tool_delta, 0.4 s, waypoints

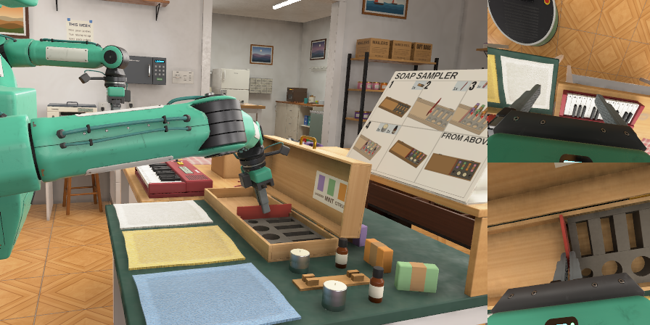R 72 325 1141, 28 95 11, 35 1 -94, 5. L -397 140 1345, 0 100 0, -34 0 94, 110. Base. Camera 379, 1 17 98, 100 -5 0

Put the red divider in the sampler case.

R499500505500500500498 L500500500500500500500 B500500500
